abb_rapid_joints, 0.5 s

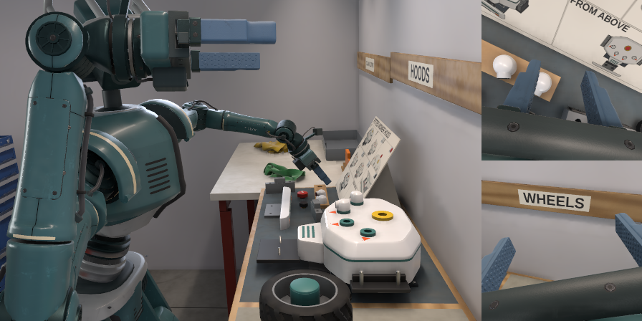R joints 41 68 34 122 -98 84 2, 374 -398 545, 97 22 -7, 23 -94 25, 110. L joints 49 90 -61 95 -108 45 29, 485 558 105, 57 15 -81, 25 -97 0, 46. Torso joints 424. Base. Camera 424 -925 550, -14 96 -24, 99 13 -7
T_ROB_R: MoveAbsJ [41.2,68.2,34.0,122.1,-97.7,83.7,2.0], vmax, fine, tool0;
T_ROB_R: g_MoveTo 110.0;
T_ROB_L: MoveAbsJ [49.1,89.6,-60.7,95.5,-108.1,45.2,28.8], vmax, fine, tool0;
T_ROB_L: g_MoveTo 45.6;
Set_torso [424.2];
Set_base [0.0,0.0,0.0];

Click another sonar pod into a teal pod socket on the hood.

T_ROB_L: MoveAbsJ [46.6,87.3,-61.3,78.4,-93.1,40.6,7.3], vmax, fine, tool0;
Set_base [0.0,-0.1,0.0];
